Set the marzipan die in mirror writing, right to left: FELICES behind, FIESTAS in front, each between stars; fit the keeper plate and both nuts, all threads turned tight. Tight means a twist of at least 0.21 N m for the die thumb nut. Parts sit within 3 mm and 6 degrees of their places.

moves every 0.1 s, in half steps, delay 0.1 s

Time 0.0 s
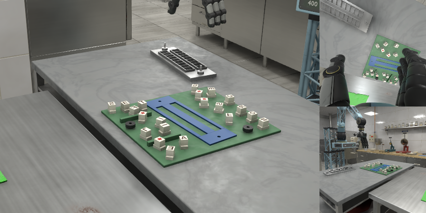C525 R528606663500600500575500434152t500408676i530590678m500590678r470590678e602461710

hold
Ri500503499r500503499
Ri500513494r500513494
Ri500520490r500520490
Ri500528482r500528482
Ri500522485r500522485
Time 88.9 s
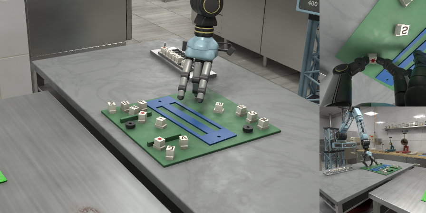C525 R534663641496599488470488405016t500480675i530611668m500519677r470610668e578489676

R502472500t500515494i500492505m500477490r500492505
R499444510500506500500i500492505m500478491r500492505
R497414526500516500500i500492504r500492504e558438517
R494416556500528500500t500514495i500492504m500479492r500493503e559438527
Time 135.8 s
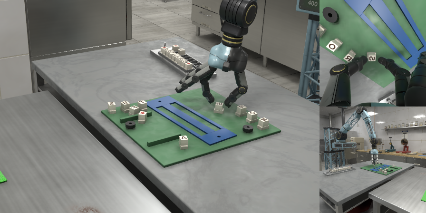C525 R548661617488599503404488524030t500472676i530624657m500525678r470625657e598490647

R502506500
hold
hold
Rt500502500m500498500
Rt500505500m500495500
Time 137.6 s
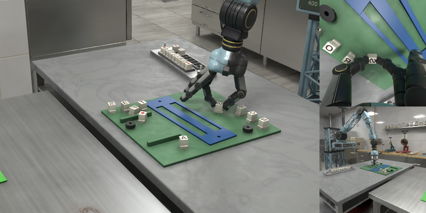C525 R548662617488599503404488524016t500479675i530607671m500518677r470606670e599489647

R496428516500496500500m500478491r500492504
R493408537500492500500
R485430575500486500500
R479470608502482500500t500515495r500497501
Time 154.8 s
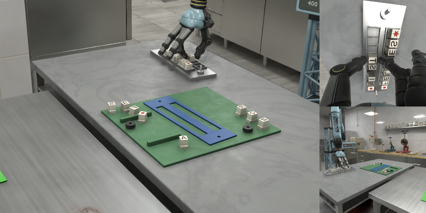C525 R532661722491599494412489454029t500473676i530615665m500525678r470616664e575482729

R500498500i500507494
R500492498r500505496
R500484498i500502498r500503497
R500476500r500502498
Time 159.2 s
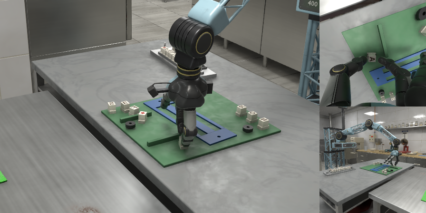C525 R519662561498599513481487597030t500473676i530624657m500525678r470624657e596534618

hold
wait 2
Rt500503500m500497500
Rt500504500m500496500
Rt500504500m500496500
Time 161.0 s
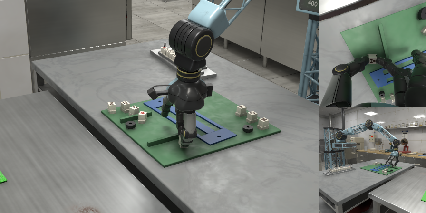C525 R519660561497599512481488597015t500479675i530608669m500518677r470607671e595533619

R503412528500488500500i500493504r500493504e514420526
R506414557500478500500i500493504
R509450595500470500500i500494503m500470486r500498501
R508484622500466500500i500494503r500498501
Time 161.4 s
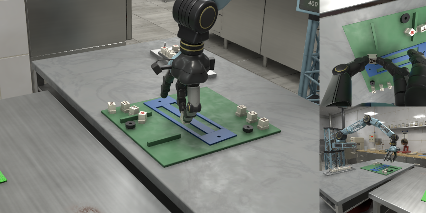C525 R520645574495599511466488593015t500479675i530599674m500518677r470600674e598513627

R511496629502462499500
R513496629502458499500
R511498629502456500500t500520492i500498501r500498501
R511498629500454500500
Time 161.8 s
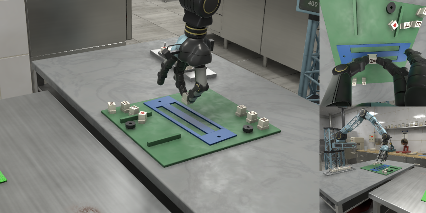C525 R523645601492599509439488579015t500479675i530596675m500518677r470599675e597496642

R511498627502452500500
R511498627502452499500
R511500629502452499500e474452593
R509500628500450500500e473456598
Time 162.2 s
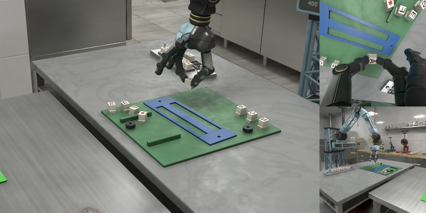C525 R525645629489599506415487551016t500479675i530595676m500518677r470598675e594484660

R509498626500450500500e475462597
R511498618500454498500m500471487r500499500
R509498612500458498500t500519492
R507500609500460498500r500499500
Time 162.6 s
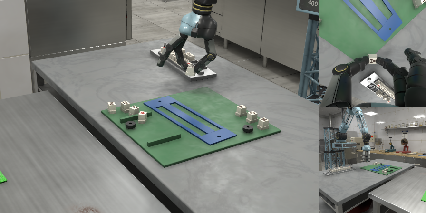C525 R528645655487599502402487518016t500479675i530595676m500518677r470597675e589477680

R508500607500460498500r500498501e492480570
R508498607500462500500e499482560
R510498608502464500500e500484566
R509500612502464499500e496488573
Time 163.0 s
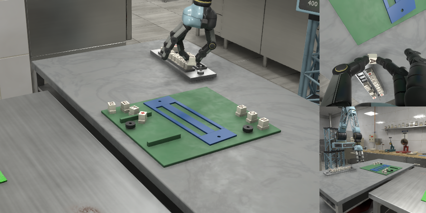C525 R530645678487599498401487489016t500479675i530595676m500518677r470596676e588473695

R508500614500464498500m500472487r500499500e497490578
R507498611500466500500e498490580
R509500612500470500500e499492578
R508504607500474500500e496498573
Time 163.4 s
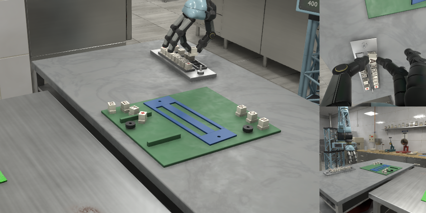C525 R532644702488599495407487465016t500479675i530595676m500518677r470594676e588471713

R508512597500478500500e492504564
R506526567e482516545
R503536536502496500500
R501532513
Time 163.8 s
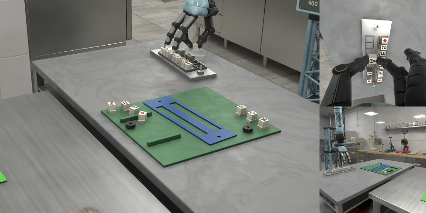C525 R534650717489599494411487456016t500479675i530595676m500518677r470594676e584474724

R500518502
hold
hold
hold
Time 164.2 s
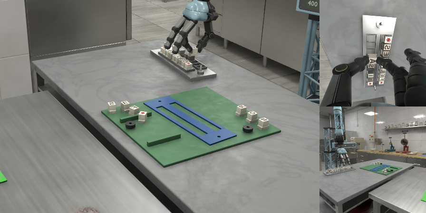C525 R534652717489599495411488455016t500479675i530595676m500518677r470594676e582475724

R500500500
hold
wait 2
R500502498501500496500
R501506496502500492500
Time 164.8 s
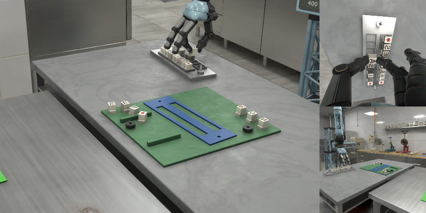C525 R534652717490599495411489455016t500479675i530595676m500518677r470594676e582475723

R501506494504500493500
R503506497504500493500
R503510497
R500518498500500498500
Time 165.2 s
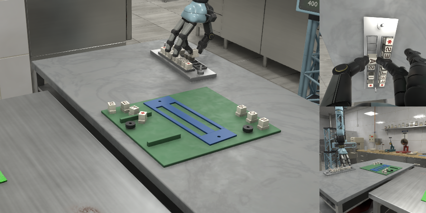C525 R534654716495600497411494455016t500479675i530595676m500518677r470594676e580477719

R500522500
R500520500
R500516500
R500512500
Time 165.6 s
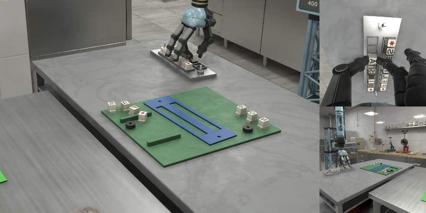C525 R534658716495600497411494455016t500479675i530595676m500518677r470594676e577480719

R500510500
R502510500
R502508500
R500506500
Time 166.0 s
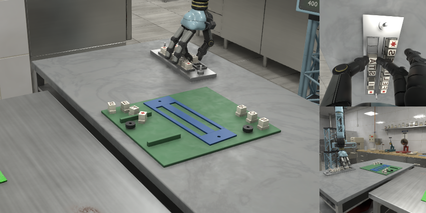C525 R534660716495600497411494455016t500479675i530595676m500518677r470594676e575482719

hold
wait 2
Rt500510497m500485495
Rt500501500m500499500
Rt500499500m500501500
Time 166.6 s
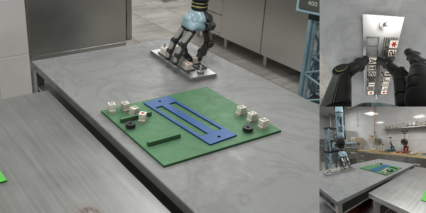C525 R534661716495600497411494455016t500479675i530595676m500518677r470594676e575482719

hold
Rt500499499m500500499
Ri500502499m500501500r500502499
Rt500496500m500504500
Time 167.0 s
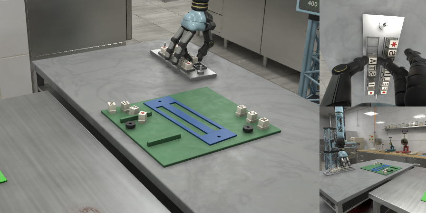C525 R534661716495600497411494455020t500477675i530595676m500520677r470594676e575482719

Rt500496500
Rt500497500
Ri500512494r500512494
hold
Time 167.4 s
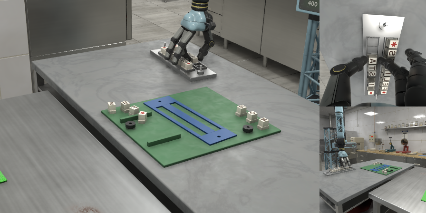C525 R534661716495600497411494455027t500474675i530597675m500524677r470596675e575482719

hold
hold
hold
R500498500
R500494500m500501500
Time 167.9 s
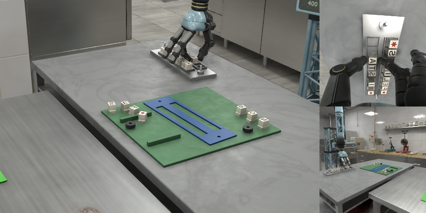C525 R534661716495600497411494455027t500473675i530608669m500524677r470607670e575482719

R502484500i500501499r500502499
R502474500t500500501i500509494r500509494
R491456485500506500500t500499501i500512492m500501501r500512491
R473432460500518500500i500512492r500512491
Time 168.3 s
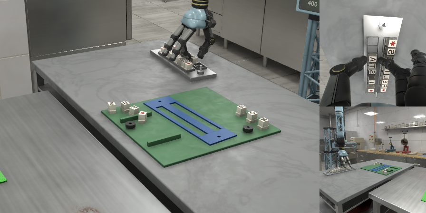C525 R534657716495600497411494456028t500473675i530612666m500524677r470612667e579478718

R458434431500530500500i500508493r500509493e537470437
R450466413500536500500i500505496r500506495e512496429
R443494409500538500500i500504496
R441502409500542500500
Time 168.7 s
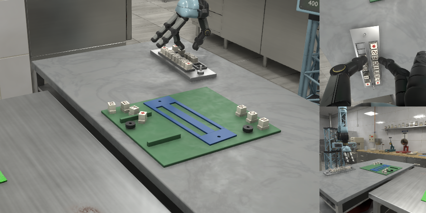C525 R525646701494600498403493477030t500472676i530620661m500525678r470623658e583476703

R443498407500544502500r500502498
R444498405501546504500i500505496
R441500407501548504500
R440500402501552502500i500503497r500503497
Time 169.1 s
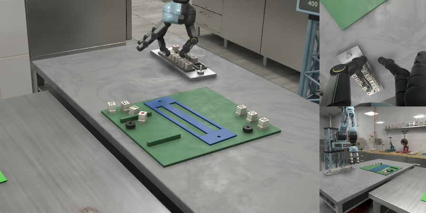C525 R512646682492600500401492511030t500472676i530623658m500525678r470622659e582482682

R437500399501556502500
R434500394501558502500
R431500390501558502500
R430500387501560504500
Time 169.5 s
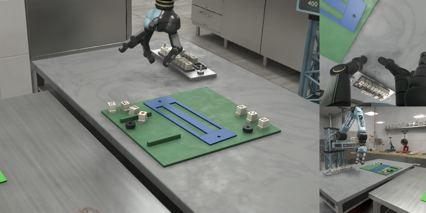C525 R497646660493600505415492551030t500472676i530625657m500525678r470622659e582495659

R430500387501558504500
R430500387501554502500
R431500392501550502500
R433502396501544502500
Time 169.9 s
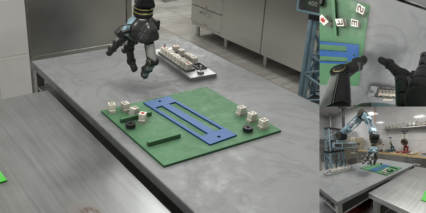C525 R482646636495599509444490582030t500472676i530625656m500525678r470622659e580515642

R441504409501536502500
R446508418500528502500
R459522440500518502500
R474536464
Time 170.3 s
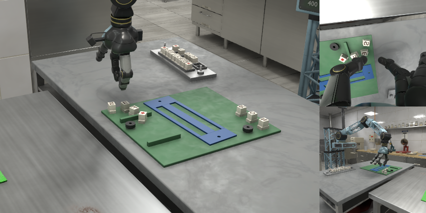C525 R470647616497599512466488593030t500472676i530625656m500525678r470622659e574536637

R487536484
R494522499498500501500
R498508501
hold
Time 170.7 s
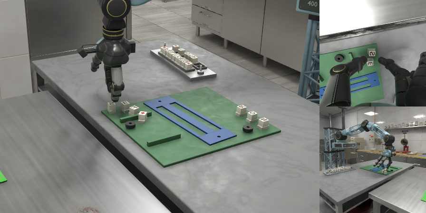C525 R467653613496599512468488594030t500472676i530625656m500525678r470622659e572541637

hold
hold
R498512501
R495526503
R495538503
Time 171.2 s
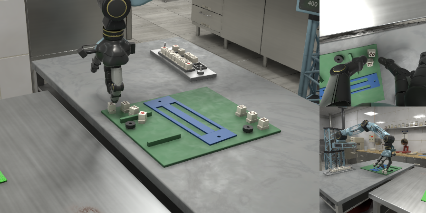C525 R467655613496599512468488594030t500472676i530625656m500525678r470622659e571543637

R498540500
R500530498
R500518500
R500506502
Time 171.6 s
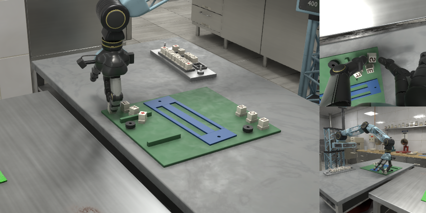C525 R466662613496599512468488594030t500472676i530625656m500525678r470622659e570548637

hold
hold
Rt500502500m500498500r500503498
Rt500505500m500494500
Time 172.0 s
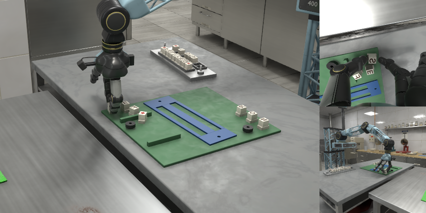C525 R466662613496599512468488594029t500473676i530625656m500525678r470623659e570547637

Rt500505500
Rt500505500m500495500
Rt500506498i500498502m500491497r500499501
Rt500512496i500493506m500482493r500493506
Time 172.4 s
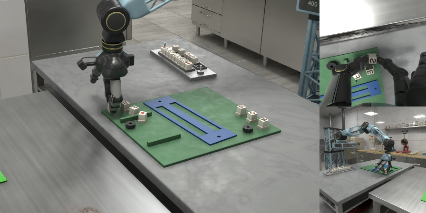C525 R466662613496599512468488594019t500477676i530625657m500520678r470624657e570547637

Rt500515494m500478490
Rt500513495i500492506m500481492r500492506
Rt500512496i500492506m500483493r500492506
Rt500511496i500492506m500484494r500492506
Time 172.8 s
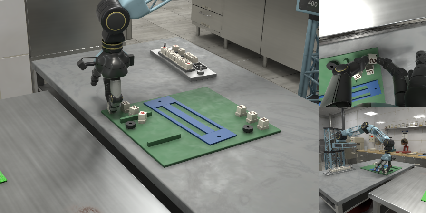C525 R466662613496599512468488594016t500479675i530616664m500518677r470615664e570547637

R500496500i500492505r500492505
R500480500i500492505r500492505
R503460503i500492505r500492505
R513428516500490500500t500510496i500492505m500485494r500492505
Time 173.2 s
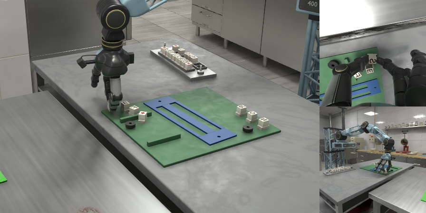C525 R466658614496599511468488594017t500478675i530606670m500518677r470606671e571544637

R523408533500478500500i500492505r500492505
R540428555500470500500i500493504m500485495r500494503
R553470575500466500500
R560496588502462499500
